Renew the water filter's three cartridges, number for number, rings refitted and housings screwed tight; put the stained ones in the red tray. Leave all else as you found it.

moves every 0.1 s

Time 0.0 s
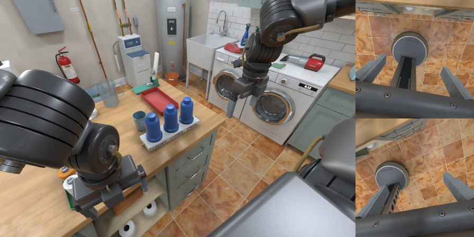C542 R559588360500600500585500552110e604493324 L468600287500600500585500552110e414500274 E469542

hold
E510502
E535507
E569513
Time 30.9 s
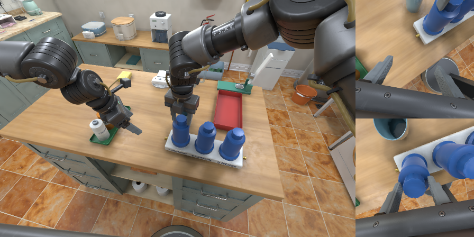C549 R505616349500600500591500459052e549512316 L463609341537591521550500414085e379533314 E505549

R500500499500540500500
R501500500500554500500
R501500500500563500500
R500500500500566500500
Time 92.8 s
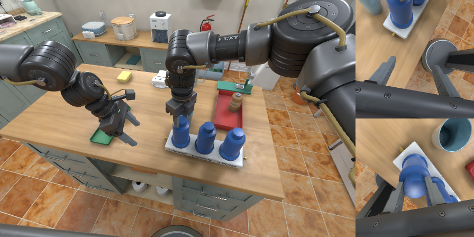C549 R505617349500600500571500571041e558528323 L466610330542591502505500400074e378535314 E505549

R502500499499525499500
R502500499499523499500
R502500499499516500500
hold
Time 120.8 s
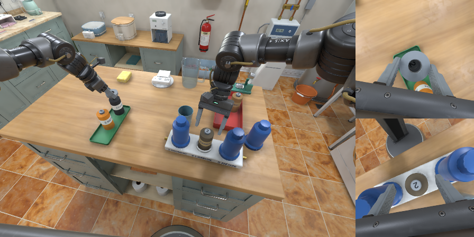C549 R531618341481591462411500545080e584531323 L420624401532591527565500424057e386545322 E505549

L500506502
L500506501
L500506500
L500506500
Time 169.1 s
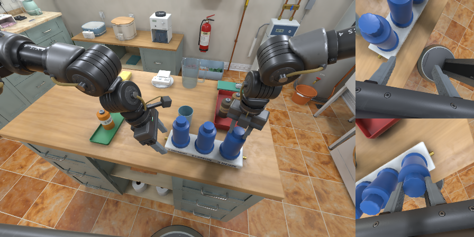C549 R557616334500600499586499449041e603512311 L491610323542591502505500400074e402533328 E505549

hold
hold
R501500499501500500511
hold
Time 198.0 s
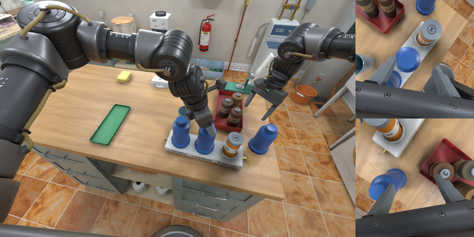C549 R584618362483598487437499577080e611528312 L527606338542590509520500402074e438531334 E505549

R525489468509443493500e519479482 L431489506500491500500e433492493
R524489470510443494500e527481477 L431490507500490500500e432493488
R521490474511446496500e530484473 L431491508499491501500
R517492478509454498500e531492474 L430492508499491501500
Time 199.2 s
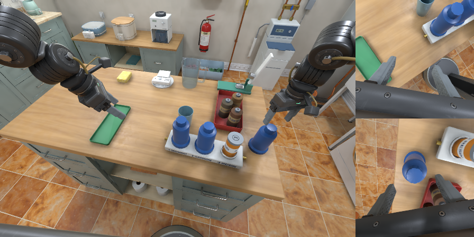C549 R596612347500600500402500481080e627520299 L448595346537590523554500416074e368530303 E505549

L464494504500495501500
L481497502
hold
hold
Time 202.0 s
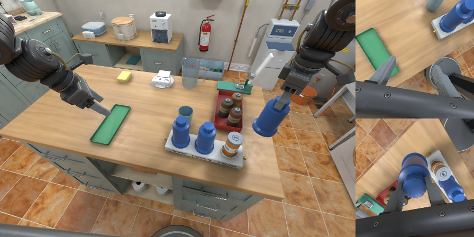C548 R583586343500600501443501418040e620501294 L439593347535590525557500418074e363531297 E505549

R470497491499446500500
R470497490500446500500
R469497490500446500500
R469497490500445500500
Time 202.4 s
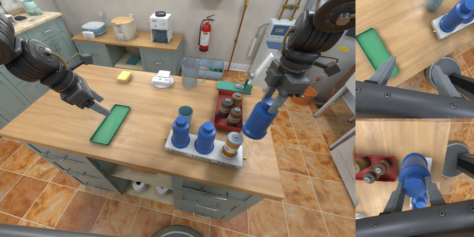C549 R572585339500600501511501401040e614498295 L439593347535590525557500418074e363531297 E505549

R470497490500446500500
R470498490500446500500
R473498492500453500500
R479498493500462500500
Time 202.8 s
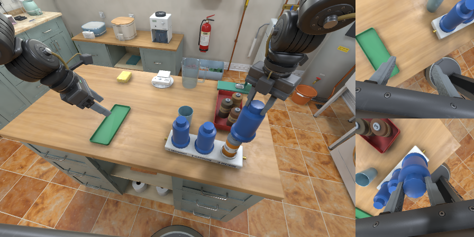C549 R561584335500600501572501431040e607495297 L439593347535590525557500418074e363531297 E505549

R486498496500475500500
R494499498500488500500
R499500499
hold
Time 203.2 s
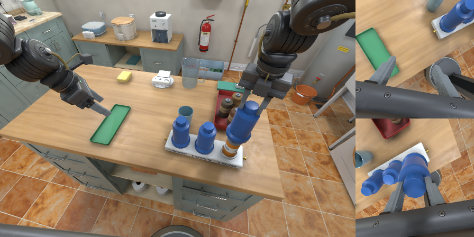C549 R557584334500600501586500449040e605494298 L439593347535590525557500418074e363531297 E505549

hold
R499509500500499500500
R499520500499498500500e497508508
R499533500
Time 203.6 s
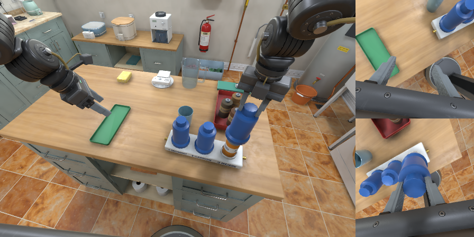C548 R557587334500600500586500450040e605496300 L439593347535590525557501418074e363531297 E505549

R500540500
R500546500
R501545500
R501538499
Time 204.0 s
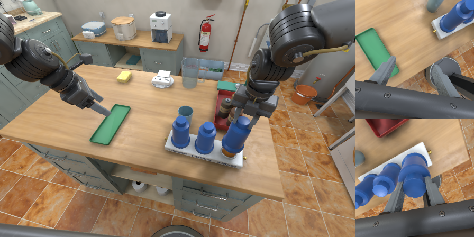C549 R557604334500600499587500450040e604505306 L439593347535590525557500418074e363531297 E505549

R500529499
R499519499
R500514499
R500510500
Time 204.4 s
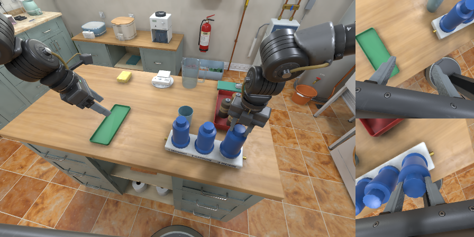C549 R557613334500600500587500450040e604512310 L439593347535590525557500418074e363531297 E505549

R501509500500502500500
R500505500500515500500
R500502500500531500500e500503501
R500501500500549500500
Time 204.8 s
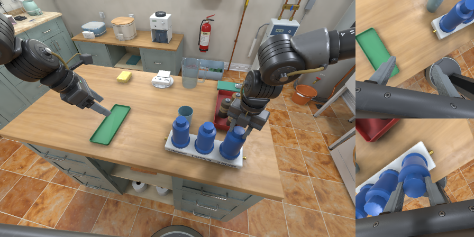C548 R557615335500600500576500435040e604514311 L439593347535590525557501418074e363531297 E505549

R500501500500560499500
R500501500500566499500
R500501500500567499500e502506502
R500501500500568500500
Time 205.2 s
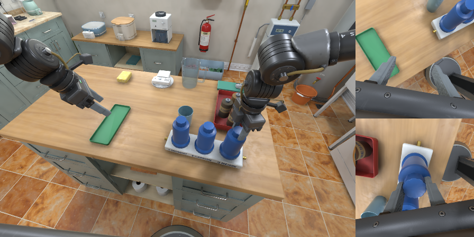C549 R557615335500600500505500400040e606516311 L439593347535590525557500418074e363531297 E505549

R501501500500568500500
R501501500500568500500e503509502
R501501500500568500500
R501501500500568500500
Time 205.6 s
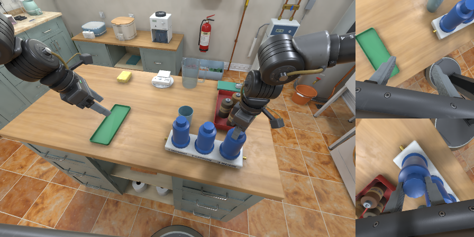C549 R557615335500600500425500433040e608519312 L439593347535590525557500418074e363531297 E505549

R501502500500568500500e501508502
R501502499500568500500
R501502499500567500500
R501502499500568500500e502507501
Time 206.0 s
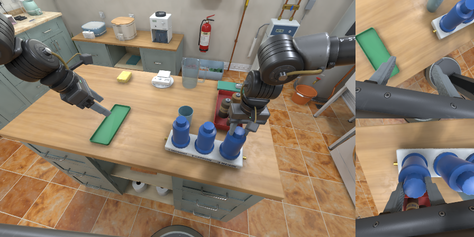C549 R557616335500600500401500517040e609522312 L439593347535590525557500418074e363531297 E505549

R501502499500567500500
R501502499500568500500
R500502498500567500500e501500500
R500502498500567500500e498495500
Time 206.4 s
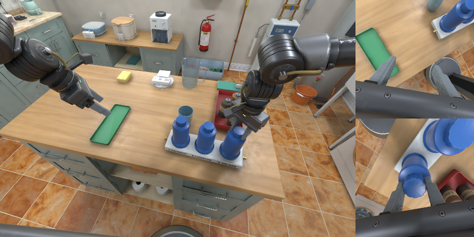C549 R557615335500600500451500587040e609524312 L439593347535590525557500418074e363531297 E505549

R500502498500567500500
R500502498500568500500e501504501
R500502498500567500500
R500502499500567500500e499499500
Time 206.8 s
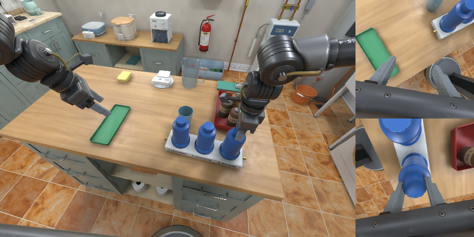C549 R557616334500600500537500593040e609524312 L439594347535590525557500418074e363531297 E505549

R499502499500566500500e497496500
R499502499500558500500
R499502499500547500500
R500501499500528500500
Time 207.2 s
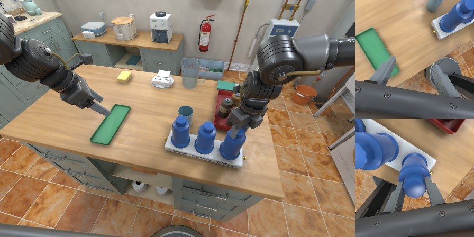C549 R557616334500600500591500541040e609524313 L439593347535590525557500418074e363531297 E505549

hold
hold
hold
R500499500500500500500
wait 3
R500500500500500500512
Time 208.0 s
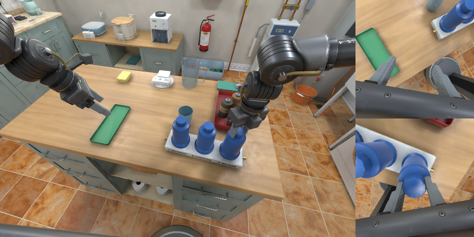C549 R557616334500600500595500531040e609524312 L439593347535590525557500418074e363531297 E505549

hold
hold
hold
R500500499500499500500
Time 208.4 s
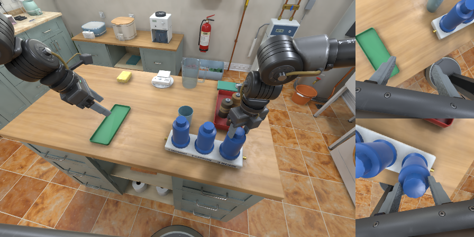C549 R557616334500600500595500531052e609524313 L439593347535590525557500418074e363531297 E505549

R500500499500487500500
R500501499500472500500
R500501500500454500500
R500501500500442500500e498493499
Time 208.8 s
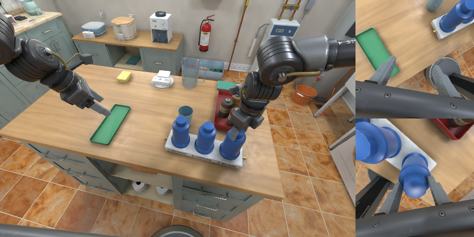C549 R557616334500600500574500567052e609524313 L439593347535590525557500418074e363531297 E505549

R500500500500436500500
R500500500500434500500
R499500500500433500500e497493499
R500500500500433500500
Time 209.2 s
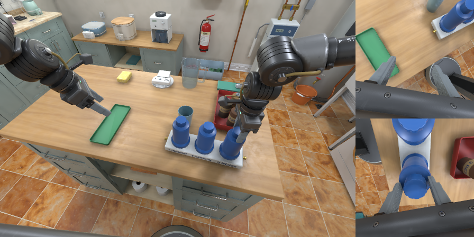C549 R557616334500600500497500600052e608521312 L439593347535590525557500418074e363531297 E505549

R500500500500433500500
R501499500500433500500e496493499
R501499500500432500500
R500499500500433500500e496490498
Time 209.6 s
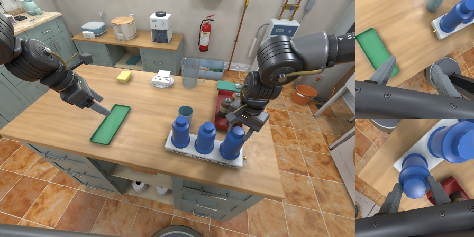C549 R557616334500600500420500560052e607518312 L439593347535590525557500418074e363531297 E505549

R500500499500434500500
R500500500500433500500
R500500500500433500500e496492499
R500500500500432500500
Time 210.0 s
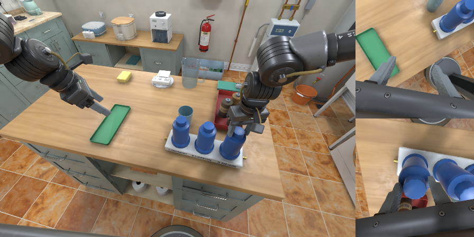C549 R557616334500600500403500477052e605516311 L439593347535590525557500418074e363531297 E505549

R500500500500433500500
R500500500500433500500e496492498
R500499500500434500500
R500499500500433500500e502501500
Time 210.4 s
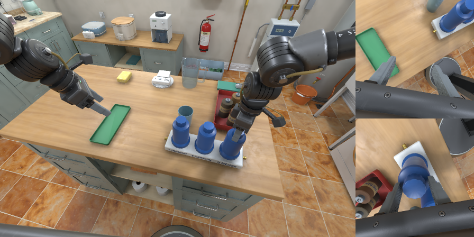C549 R557616334500600500455500410052e603513311 L439593347535590525557500418074e363531297 E505549

R500499499499433500500
R501500500499433500500
R501500500500433500500
R500500500500433500500e502502500
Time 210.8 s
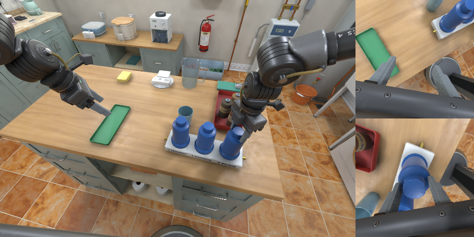C549 R557616334500600500542500409052e603513311 L439594347535590525557500418074e363531297 E505549

R500500500500440500500
R500500500500451500478
R500500500500469500500
R500500499500486500500
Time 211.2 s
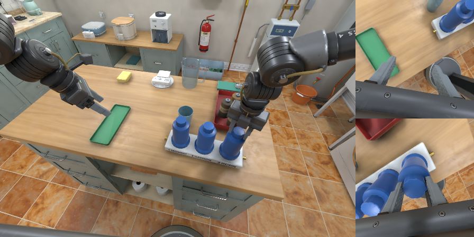C549 R557616335500600500584500446041e604514311 L439593347535590525557500418074e363531297 E505549

hold
hold
R500500499500512500500
R500500499500528500500
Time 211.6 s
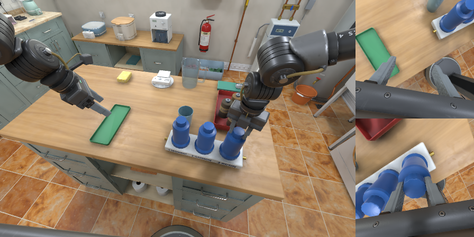C549 R557616334500600500580500440040e604514311 L439593347535590525557500418074e363531297 E505549

R500500499500547500500
R500500499500559500500e503506501
R500500499500565500500
R500500499500567500500
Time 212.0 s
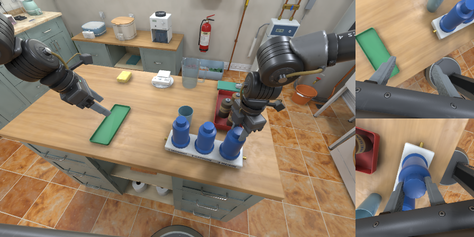C549 R557616334500600500516500401040e605516311 L439593347535590525557500418074e363531297 E505549

R500500499500567500500e504507501
R500500499500567500500
R500500499500568500500
R500500499500567500500e504507501
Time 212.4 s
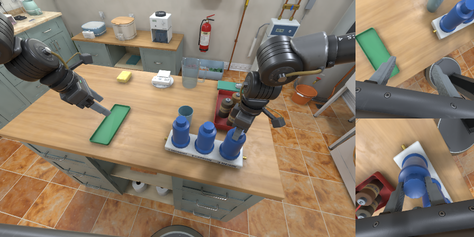C549 R557616334500600500433500425040e607519312 L439593347535590525557500418074e363531297 E505549

R500500499500567500500
R500500499500568500500
R500500499501568500500e503506501
R500500499501567500500
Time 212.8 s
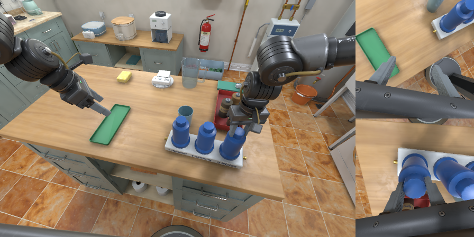C549 R557616334500600500400500505040e608522312 L439593347535590525557500418074e363531297 E505549

R500500499501567500500
R500500499500567500500
R500500499500568500500e502506501
R500500499500568500500
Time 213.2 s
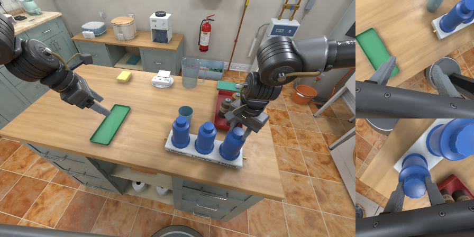C549 R557617334500600500441500580040e609525313 L439593347535590525557500418074e363531297 E505549

R500500499500567500500e497493499
R500500499500568500500
R500500499500568500500
R500500499500567499500e502505501
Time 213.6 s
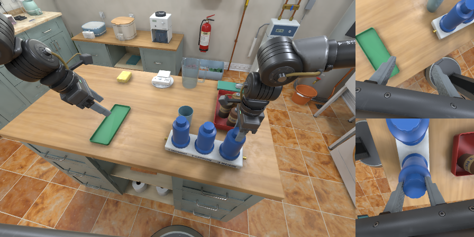C549 R557617334500600500526500597040e609524312 L439593347535590525557500418074e363531297 E505549

R500500499500567499500e498498501
R500500499500567499500e496494500
R500500499500560500500
R500500499500550500500e499500500
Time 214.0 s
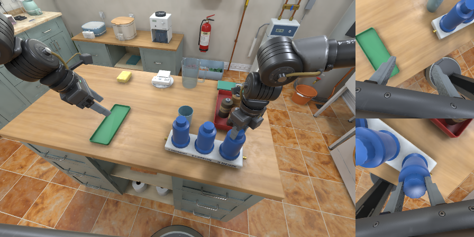C549 R557617335500600500589500546040e609524312 L439593347535590525557500418074e363531297 E505549

R500500499500531500500
R500500499500514500500
hold
hold
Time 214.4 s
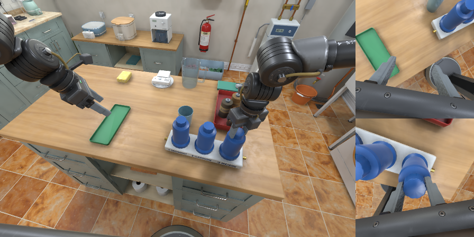C549 R557617334500600500596500528040e609524312 L439593347535590525557500418074e363531297 E505549

R500500499500500500512
hold
hold
hold
R500500501500499500500
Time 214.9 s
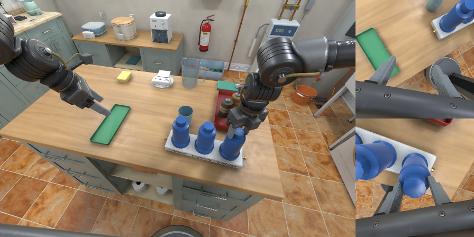C548 R557617334500600500596500528052e609524313 L439593347535590525557500418074e363531297 E505549

R500500501500488500500
R500500500500474500500
R500500499500457500500
R500499499500445500500e497493499
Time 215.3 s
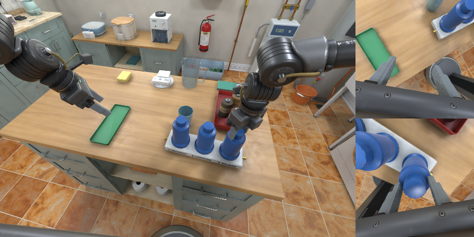C549 R557617334500600500584500555052e609524313 L439593347535590525557500418074e363531297 E505549

R500499500500438500500
R500499500500436500500
R500500500500436500500e496492499
R500500500500436500500
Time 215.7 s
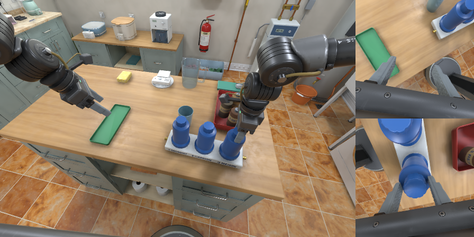C549 R557617334500600500517500599052e608521312 L439593347535590525557500418074e363531297 E505549

R500500500500435500500
R500499500500436500500
R501499500500436500500e495491499
R501500500500435500500
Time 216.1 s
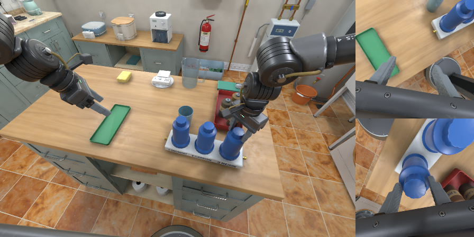C549 R557617334500600499437500578052e606518312 L439593347535590525557500418074e363531297 E505549

R500500500500435500500
R500500500500436500500e495493499
R500499500500437500500
R500500499500437500500
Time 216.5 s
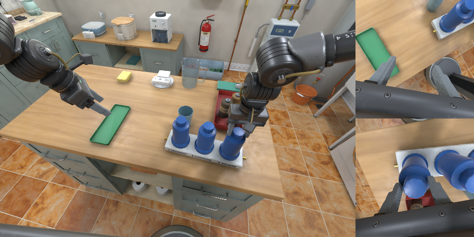C549 R557617335501600500400501504052e604515312 L439593347535590525557500418074e363531297 E505549

R500500499500435501500e496492498
R500500500500436501500e498495499
R500499500500436500500e501502500
R500500500500436500500
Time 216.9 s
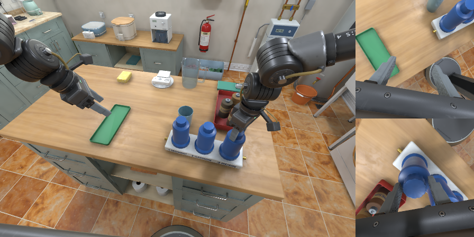C548 R557617335500600500431500427052e604514311 L439593347535590525557500418074e363531297 E505549

R500500500500436500500
R501499500500436500500
R500499499500436500500e501500500
R500500499499436500500
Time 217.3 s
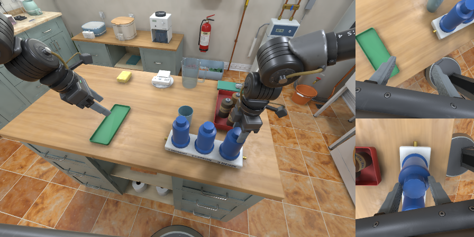C549 R557616334500600500509500400052e604514311 L439593347535590525557500418074e363531297 E505549

R500500500499443500500
R500500501500453500478
R500500500500470500500
R500500499500486500500
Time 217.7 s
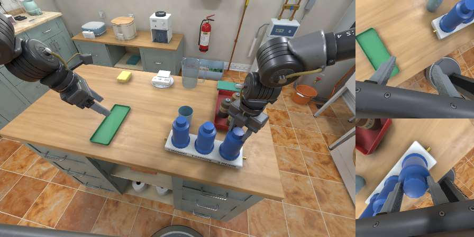C549 R557617335500600500566500425041e603513311 L439593347535590525557500418074e363531297 E505549

hold
R500500499500501500500
R500500499500512500500
R500500499500526500500
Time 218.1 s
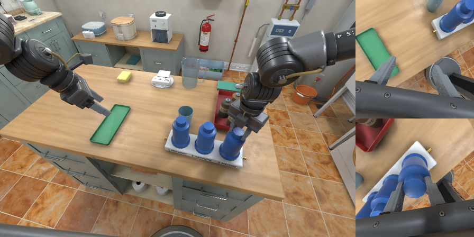C549 R557617334500600500565500424041e603513311 L439593347535590525557500418074e363531297 E505549

R500500499500542500500
R500500499500553500500
R500500499500559500500e503506501
R500500499500561500500
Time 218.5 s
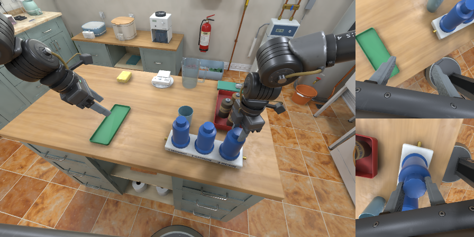C549 R557617334500600500507500400041e605516311 L439593347535590525557500418074e363531297 E505549

R500500499500561500500
R500500499500561500500
R500500499500561500500e502505501
R500500499500562500500
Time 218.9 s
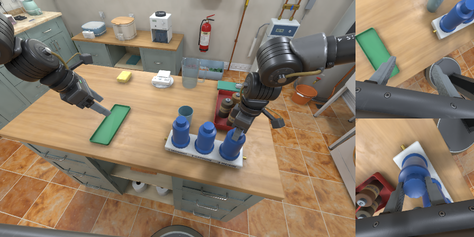C549 R557617334500600500433500426041e606519312 L439593347535590525557500418074e363531297 E505549

R500500499500562500500
R500500499500561499500
R500500499500561499500e503505501
R500500499500562499500
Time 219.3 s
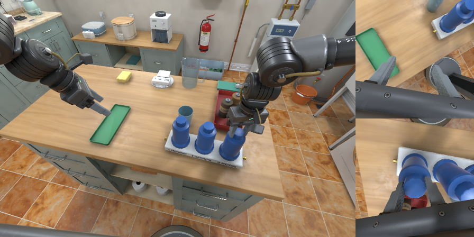C549 R557617334500600500400500497041e608521312 L439593347535590525557500418074e363531297 E505549

R500500499500562499500
R500500499500562499500e501506502
R500501499500562499500
R500501499500562499500
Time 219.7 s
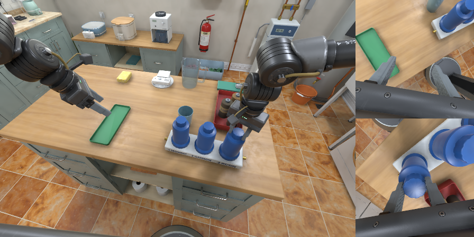C549 R557617334500600500430500571041e609524313 L439593347535590525557500418074e363531297 E505549

R500501499500562499500e501504501
R500501499500561499500
R500501499500562499500e497495500
R500501499500562500500e497495500
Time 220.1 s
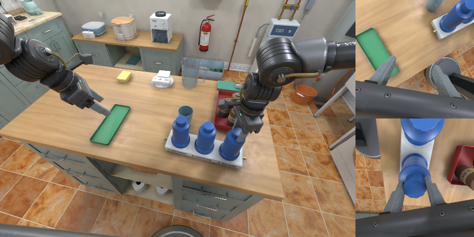C549 R557617335500600500503500600041e609525313 L439593347535590525557500418074e363531297 E505549

R500501499500555500500
R500501499500546500500
R500500499500534500500
R500500499500525500500
